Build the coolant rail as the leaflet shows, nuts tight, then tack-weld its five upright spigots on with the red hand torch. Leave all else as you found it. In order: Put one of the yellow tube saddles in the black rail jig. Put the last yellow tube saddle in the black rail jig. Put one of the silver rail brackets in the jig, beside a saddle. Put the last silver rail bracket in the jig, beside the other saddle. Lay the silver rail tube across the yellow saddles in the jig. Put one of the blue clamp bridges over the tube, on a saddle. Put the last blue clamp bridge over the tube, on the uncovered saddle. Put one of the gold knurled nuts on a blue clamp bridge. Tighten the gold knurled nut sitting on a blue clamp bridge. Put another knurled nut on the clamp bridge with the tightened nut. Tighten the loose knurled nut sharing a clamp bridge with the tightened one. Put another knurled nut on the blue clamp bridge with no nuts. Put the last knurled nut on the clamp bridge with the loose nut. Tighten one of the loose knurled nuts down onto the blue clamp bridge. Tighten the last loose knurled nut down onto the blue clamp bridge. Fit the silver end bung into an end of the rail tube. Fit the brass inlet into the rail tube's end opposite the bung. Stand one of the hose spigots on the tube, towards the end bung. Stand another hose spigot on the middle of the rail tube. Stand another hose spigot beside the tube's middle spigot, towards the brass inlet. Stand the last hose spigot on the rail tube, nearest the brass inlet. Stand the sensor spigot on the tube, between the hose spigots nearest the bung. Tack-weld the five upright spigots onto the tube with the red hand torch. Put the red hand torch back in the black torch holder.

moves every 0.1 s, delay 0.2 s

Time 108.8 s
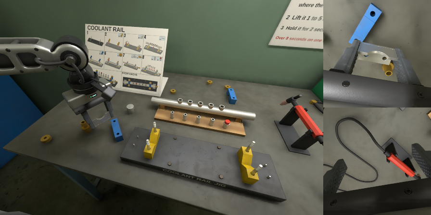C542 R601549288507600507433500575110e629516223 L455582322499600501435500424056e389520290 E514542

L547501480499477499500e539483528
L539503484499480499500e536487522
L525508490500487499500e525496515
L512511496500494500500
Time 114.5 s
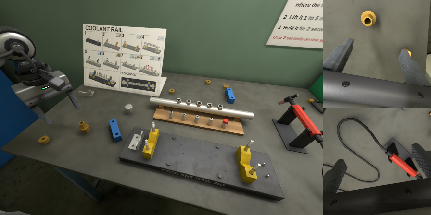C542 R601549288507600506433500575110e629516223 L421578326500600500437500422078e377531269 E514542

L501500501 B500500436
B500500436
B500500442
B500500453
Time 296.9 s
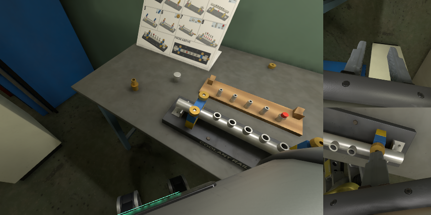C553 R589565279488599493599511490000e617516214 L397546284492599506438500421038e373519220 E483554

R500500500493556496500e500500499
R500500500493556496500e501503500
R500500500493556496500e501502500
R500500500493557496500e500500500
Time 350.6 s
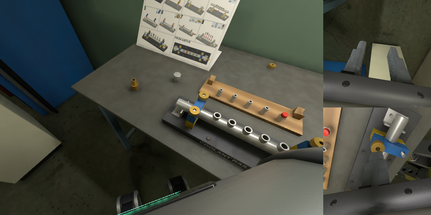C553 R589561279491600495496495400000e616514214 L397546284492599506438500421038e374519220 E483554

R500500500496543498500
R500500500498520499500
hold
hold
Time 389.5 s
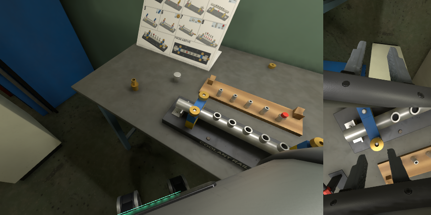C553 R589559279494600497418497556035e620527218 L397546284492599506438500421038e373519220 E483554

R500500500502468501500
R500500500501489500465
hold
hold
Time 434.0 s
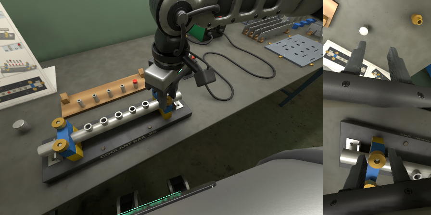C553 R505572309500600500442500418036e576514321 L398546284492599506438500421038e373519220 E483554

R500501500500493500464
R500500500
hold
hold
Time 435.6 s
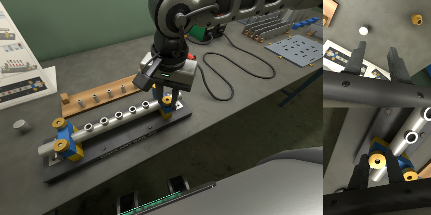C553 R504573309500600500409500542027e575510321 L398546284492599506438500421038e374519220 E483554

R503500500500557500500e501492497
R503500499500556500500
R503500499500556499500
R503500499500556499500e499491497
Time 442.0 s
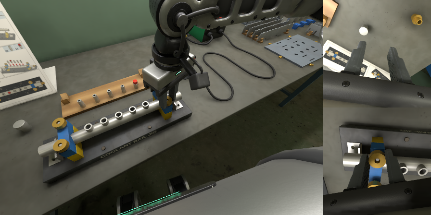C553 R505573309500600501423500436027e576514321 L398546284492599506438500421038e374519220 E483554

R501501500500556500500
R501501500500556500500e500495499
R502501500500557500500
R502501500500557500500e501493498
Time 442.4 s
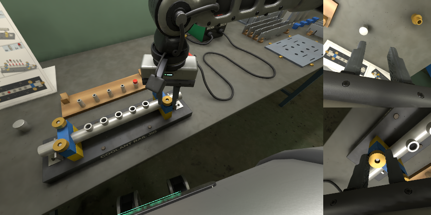C553 R505573309500600500401500516027e575511321 L398546284492599506438500421038e374519220 E483554

R502501500500556500500
R503501500500556500500
R503501499500556500500e501492497
R503501499500556499500
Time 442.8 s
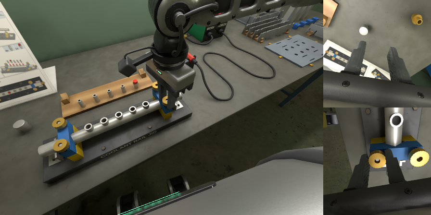C553 R504573309500600500449500586027e575508320 L398546284492599506438500421038e374519220 E483554

R503501499500556499500
R503501498500556499500e499491497
R503501498499556499500
R503501498499556499500
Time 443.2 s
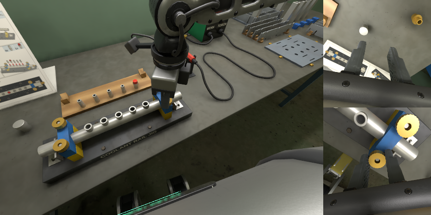C553 R504573309499600500532500595027e575505319 L398546284492599506438500421038e374519220 E483554

R503501497499556499500e497490497
R503501497499556499500
R502501497499556500500
R502501497499556500500
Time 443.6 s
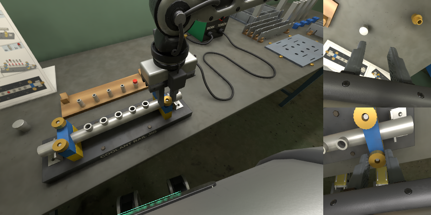C554 R504573309499600501593500538027e574501318 L398546284492599506438500421038e374519220 E483554

R501501497499556500500e498490496
R501501497499556500500
R501501497499555500500
R501501497499541500500
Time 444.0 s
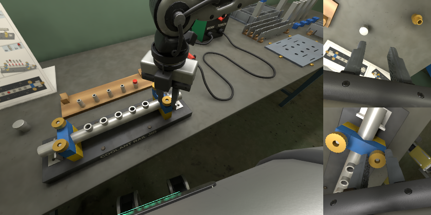C553 R505573309500600501589500454027e573497316 L398546284492599506438500421038e374519220 E483554

R500501497499518500500
hold
hold
R500500500500500500500
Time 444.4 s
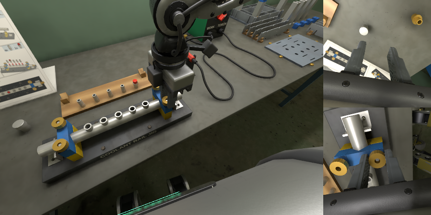C553 R505573309500600501548500413027e573494315 L398546284492599506438500421038e374519220 E483554

hold
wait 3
R500500500500500500510
R500500500500500500509
hold
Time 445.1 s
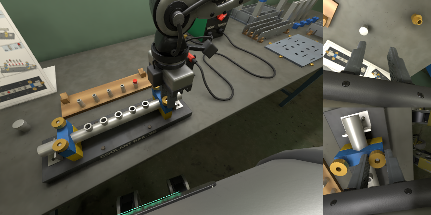C553 R505573309500600501548500412030e572494315 L398546284492599506438500421038e374519220 E483554

hold
R500500499499488500500
R500501498499466500500
R500501499500450501500
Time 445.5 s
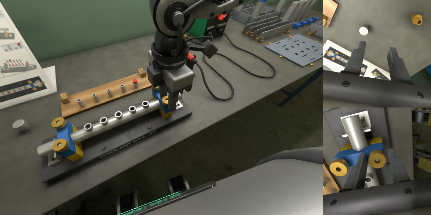C553 R505573309501600501548500412036e572494315 L398546284492599506438500421038e374519220 E483554

R500501499500445501500
R500500500500444500500e501508503
R500500500500444500500
R500500500500444500500
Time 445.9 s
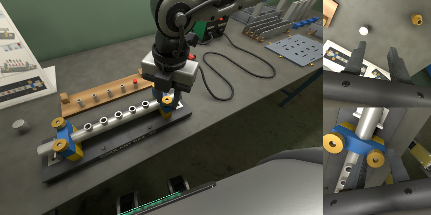C553 R505573309500600500596500471036e574499317 L398546284492599506438500421038e373519220 E483554

R500500500500444500500
R500500500500444500500e501506502
R500500500500444500500
R500500500500444500500
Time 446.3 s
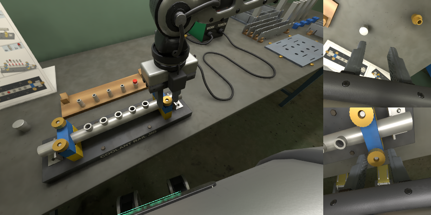C553 R505573309500600500584500554036e575503318 L398546284492599506438500421038e374519220 E483554

R500501500500444500500
R500500500500444500500e500504501
R500500500500444500500
R500500500500444500500
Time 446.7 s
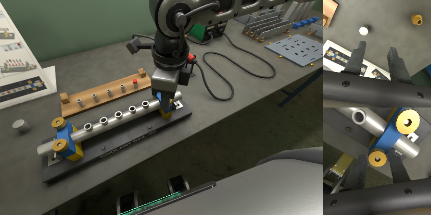C553 R505573309500600500514500599036e575506319 L398546284492599506438500421038e373519220 E483554

R500500500500444500500
R500500500499444500500e501507502
R500500500499444500500
R500500500500444500500e500505501
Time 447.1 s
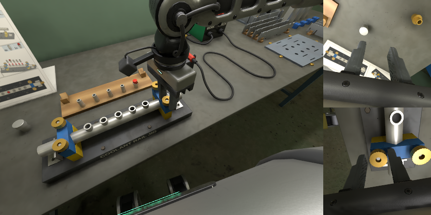C553 R505573309500600500434500575036e575509320 L398545284492599506438500421038e374519220 E483554

R500500500500444500500
R500500500500444500500
R500501500500444500500e500504501
R500500500500444500500
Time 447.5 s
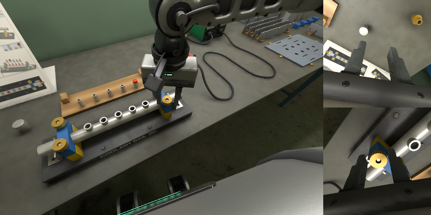C553 R505573309500600500400500510036e576512321 L398546284492599506438500421038e374519220 E483554

R500500500500444500500
R500500500500444500500e500505501
R500500500500444500500
R500500500500455500500
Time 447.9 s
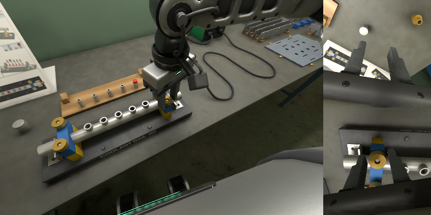C553 R505573309500600500436500423036e576514321 L398546284492599506438500421038e374519220 E483554

R500500500500477500500
R500500500500494500464
hold
hold
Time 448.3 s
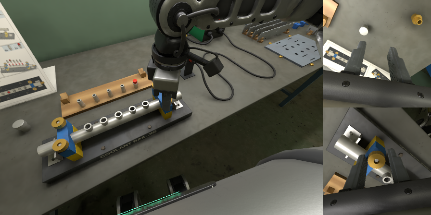C553 R505573309500600500483500402036e576516322 L398546284492599506438500421038e374519220 E483554

hold
R500500499500511500500
R500500499500533500500e499494499
R500500499500550500500
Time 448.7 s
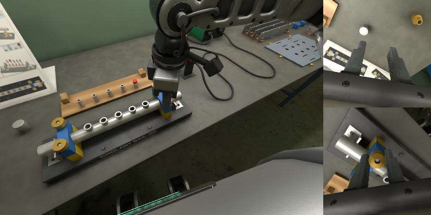C553 R505573309500600500481500402026e576516322 L398546284492599506438500421038e374519220 E483554

R500500499500556500500
R500500499500556500500e500494499
R500500500500556500500
R500500500500556500500
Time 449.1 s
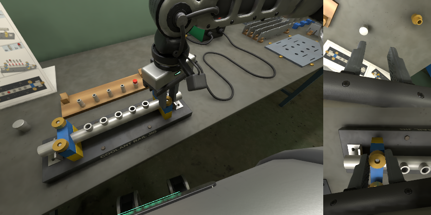C553 R505573309500600500419500441026e576514321 L398546284492599506438500421038e374519220 E483554

R501500500500556500500e500492498
R501500500500556500500
R502500500500556500500
R502500500500556500500
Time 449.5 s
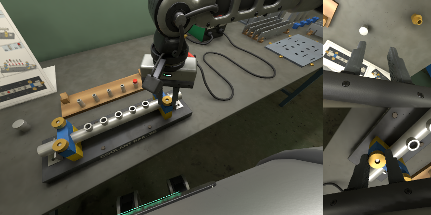C553 R505573309500600500401500512026e575511321 L398546284492599506438500421038e374519220 E483554

R502500500500557500500e501493498
R502500500500557500500
R503500500500556500500
R503500499500556500500e501492497
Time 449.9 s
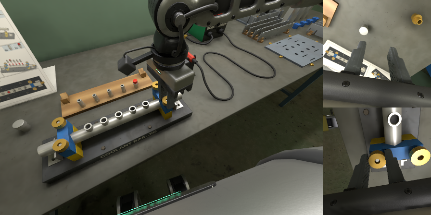C553 R504573309500600500454500589026e575509320 L398546284492599506438500421038e374519220 E483554

R503500499500556499500
R503500498500556499500
R503500498499556499500e499491497
R503500498499556499500
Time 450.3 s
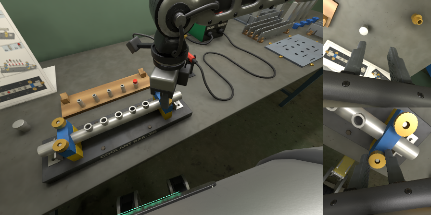C553 R504573309499600500537500593026e575506319 L398546284492599506438500421038e374519220 E483554

R503500497499556499500
R503500497499556499500
R502500497499556500500e498489496
R502500497499556500500
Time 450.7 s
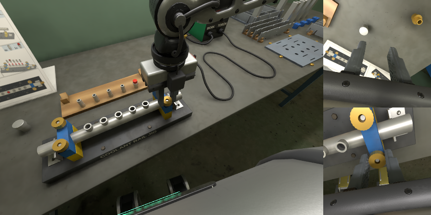C554 R504573309500600501595500532026e575503318 L398546284492599506438500421038e374519220 E483554

R502500497499556500500
R501500497499556500500
R501500497499556500500
R500500497499545501500e498491496
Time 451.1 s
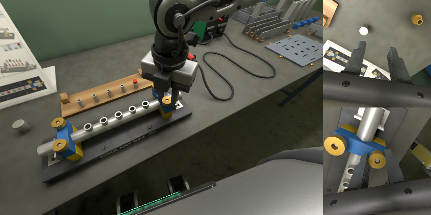C554 R505573309500600501586500449026e574498317 L398546284492599506438500421038e374519220 E483554

R500500497499522501500
R500500498499506500500
hold
hold
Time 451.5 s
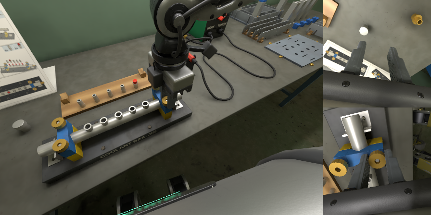C553 R505573309500600501549500413026e573495316 L398546284492599506438500421038e374519220 E483554

R500500500500500500500
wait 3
R500500500500499500510
hold
R500500500500500500500
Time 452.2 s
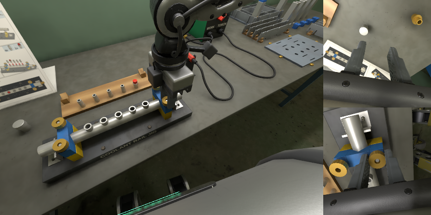C553 R505573309500600501548500412026e573495316 L398546284492599506438500421038e374519220 E483554

hold
R500500499500493500500
R500500499499471500500
R500500499499453500500
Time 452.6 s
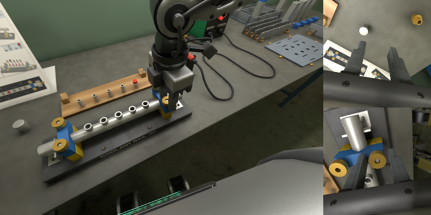C553 R505573309500600501550500413036e573495316 L398546284492599506438500421038e374519220 E483554

R500500499500446500500
R500501499500445500500e502508503
R500500500500445500500
R500500500500445500500
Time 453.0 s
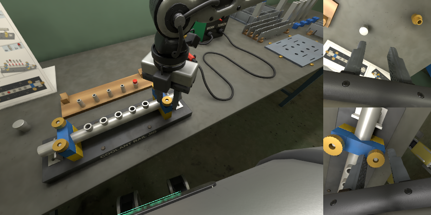C553 R505573309500600500594500466036e574499317 L398546284492599506438500421038e374519220 E483554

R500500500500445500500e502508503
R500500500500445500500
R500500500500445500500
R500500500499445500500e502507502
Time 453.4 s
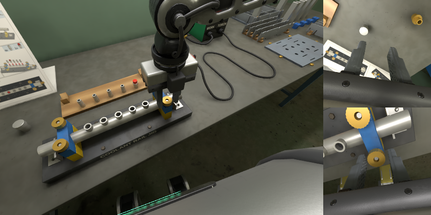C553 R505573309500600500588500548036e574503318 L398546284492599506438500421038e374519220 E483554

R500500500499446500500
R500500500500446500500
R500501500500445500500e501506502
R500500500500445501500
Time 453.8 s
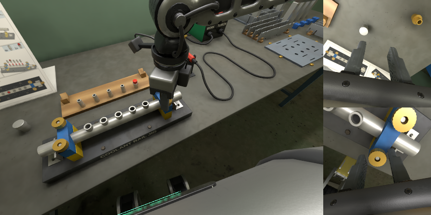C553 R505573309500600500523500597036e575506320 L398546284492599506438500421038e374519220 E483554

R500500500500445500500
R500500500500445500500e500504501
R500500500500445500500
R500500500500445500500
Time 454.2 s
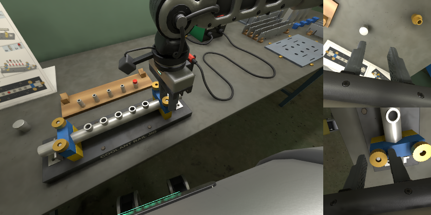C553 R505573309500600500442500582036e575510320 L398546284492599506438500421038e373519220 E483554

R500500500500445500500
R500500500500445500500e501505501
R500500500500445500500
R500500500500445500500
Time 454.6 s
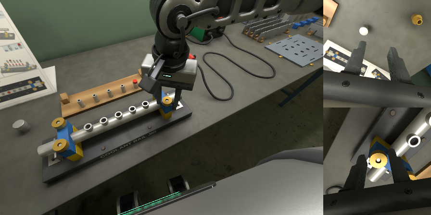C553 R505573309500600500401500511036e576512321 L398546284492599506438500421038e374519220 E483554

R500500500500446500500e499502500
R500500500500453499500
R500500500500473499500
R500500500500492500464
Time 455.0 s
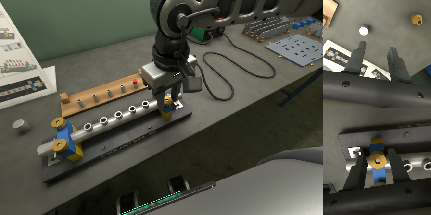C553 R505573309500600500419500441036e576514321 L398546284492599506438500421038e373519220 E483554

hold
hold
hold
R500500500500507500500
R500500500500528500500
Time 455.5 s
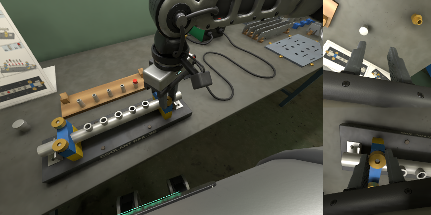C553 R505573309500600500435500424027e576514321 L398546284492599506438500421038e374519220 E483554

R500500500500547500500
R500500500500553500500e500494499
R500500500500554500500
R501500501500555500500
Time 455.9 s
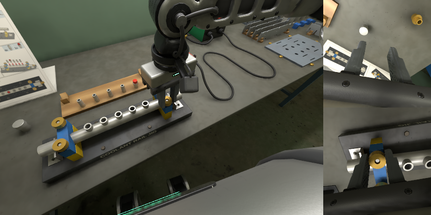C553 R505573309500600500411500455027e575514321 L398546284492599506438500421038e374519220 E483554

R501500501500555500500e501493498
R502500501500555500500
R502500500500555500500
R502500500501555500500
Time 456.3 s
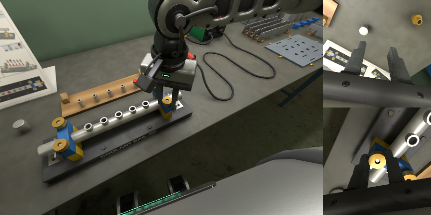C553 R505573309500600500403500526027e575511321 L398546284492599506438500421038e374519220 E483554

R503500500500555499500e501492498
R503500500500555499500
R503500499500555499500
R504500499500555499500e500491497
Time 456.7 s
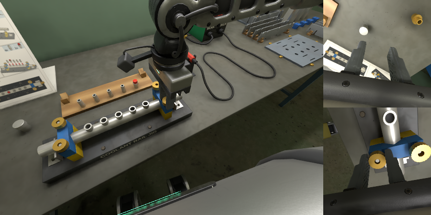C553 R504573309499600500465500594027e575509320 L398546284492599506438500421038e374519220 E483554

R504500498500555499500e499490497
R504500498499555499500e499492497
R503500498499555499500e499493498
R503500497499556499500
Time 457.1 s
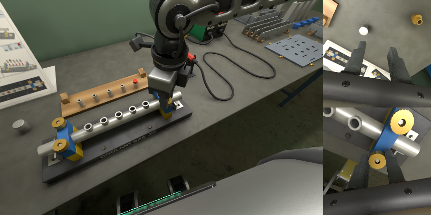C553 R504574309499600501546500589027e575506319 L398546284492599506438500421038e374519220 E483554

R503500497499556499500
R502500498499556500500e498490496
R501501500499556500500
R502501500500556499500
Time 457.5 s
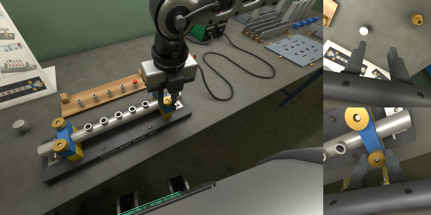C553 R505574309500600501597500525027e574503319 L398546284492599506438500421038e374519220 E483554

R502501500500557499500
R502500500500557499500e498489496
R502500499500549500500
R502500499499528500500
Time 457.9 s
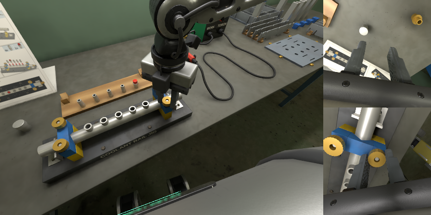C553 R504574309500600500588501453028e574499317 L398546284492599506438500421038e374519220 E483554

R502500499499509500500
hold
hold
R500500500500500500500
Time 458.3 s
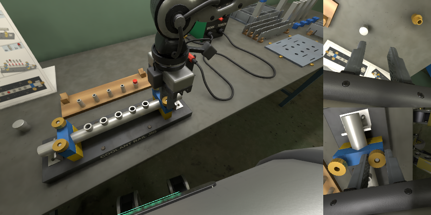C553 R505574309499600500550501413027e573496316 L398546284492599506438500421038e374519220 E483554

hold
hold
hold
R500500500500500500512
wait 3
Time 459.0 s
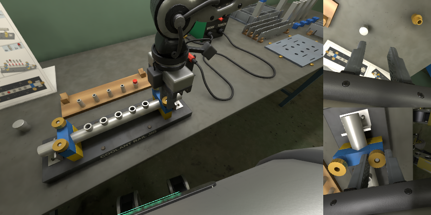C553 R504574309499600500549501413035e573496316 L398546284492599506438500421038e374519220 E483554

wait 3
R500500500500500500497
R501500499500487499500
R501500499500463499500
R501500499500448500500
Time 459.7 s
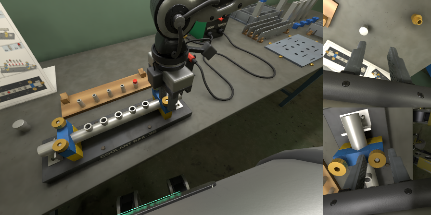C553 R504574309499600500549501413037e573496316 L398546284492599506438500421038e374519220 E483554

R501499500500444500500
R500499500500443500500e502507502
R500500500500442500500
R500500500500442500500
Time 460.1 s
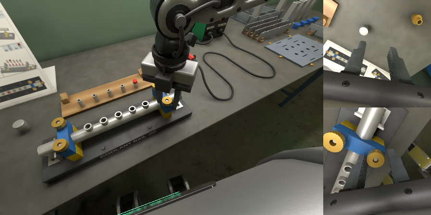C553 R505573309500600500597500475036e574500318 L398546284492599506438500421038e373519220 E483554

R500500500500443500500
R500500500500443500500e501506502
R500500500500443500500
R500500500500443500500
